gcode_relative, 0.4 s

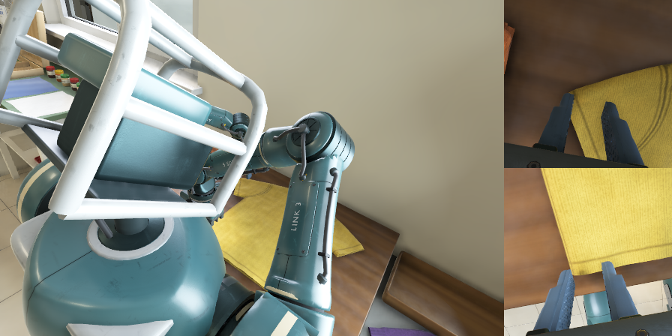R 279 126 33, -1 -1 -100, 2 -100 1, 30. L 569 208 43, 26 0 -96, 1 -100 0, 31. Base. Camera -99 -248 614, 70 45 -56, 60 -79 12

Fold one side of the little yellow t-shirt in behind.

T1 G91 G1 X6.8 Y-1.6 Z-9.4 A0.5 B-0.5 C-0.5 S29.8
T2 G91 G1 X-3.2 Y-1.0 Z-8.9
